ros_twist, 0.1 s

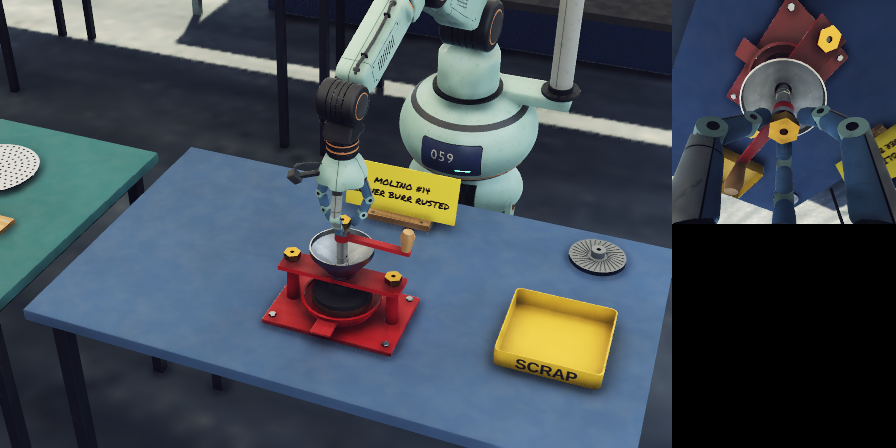R 624 -68 1003, -1 -1 -100, -99 -14 1, 32, tips 0 -23 146, 21 12 147, -21 12 147. Base. Camera 2041 475 2047, -77 -30 -57, -36 93 0

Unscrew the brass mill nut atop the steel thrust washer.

twist: {linear: {x: 0.000, y: 0.000, z: 0.000}, angular: {x: 0.00, y: 0.01, z: 1.50}}
gripper: {position: 0.015}
thumb: {thumb_x: 0.000, thumb_y: 0.000, thumb_z: 0.000}
index: {index_x: -0.001, index_y: -0.005, index_z: -0.013}
middle: {middle_x: 0.009, middle_y: -0.006, middle_z: -0.016}
cmd_vel: {linear: {x: 0.000, y: 0.000}, angular: {z: 0.00}}
